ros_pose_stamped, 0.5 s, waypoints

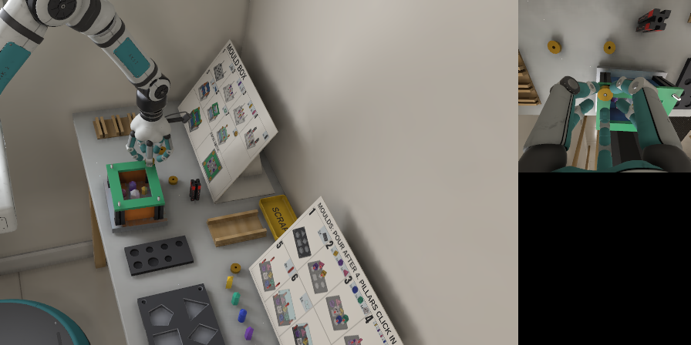R 526 184 123, 0 0 -100, -81 -59 0, 38, tips 0 -27 147, 26 -8 146, 17 22 147, -16 22 147, -26 -8 146. Base. Camera 204 -952 1335, 36 60 -72, 92 -36 15
pose: {position: {x: 0.5257, y: 0.1838, z: 0.1226}, orientation: {x: 0.891, y: -0.453, z: 0.001, w: 0.001}}
gripper: {position: 0.0381}
thumb: {thumb_x: 0.0000, thumb_y: -0.0266, thumb_z: 0.1467}
index: {index_x: 0.0256, index_y: -0.0082, index_z: 0.1464}
middle: {middle_x: 0.0165, middle_y: 0.0221, middle_z: 0.1467}
ring: {ring_x: -0.0155, ring_y: 0.0220, ring_z: 0.1471}
little: {little_x: -0.0258, little_y: -0.0082, little_z: 0.1465}
base: {forward: 0.0000, left: 0.0000, turn_left: 0.000}

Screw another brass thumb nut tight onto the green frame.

pose: {position: {x: 0.5408, y: 0.2089, z: 0.1314}, orientation: {x: 0.996, y: -0.094, z: 0.000, w: 0.000}}
index: {index_x: 0.0259, index_y: -0.0083, index_z: 0.1466}
middle: {middle_x: 0.0164, middle_y: 0.0225, middle_z: 0.1465}
ring: {ring_x: -0.0155, ring_y: 0.0223, ring_z: 0.1468}
little: {little_x: -0.0266, little_y: -0.0088, little_z: 0.1466}
base: {forward: 0.0001, left: 0.0000, turn_left: 0.000}
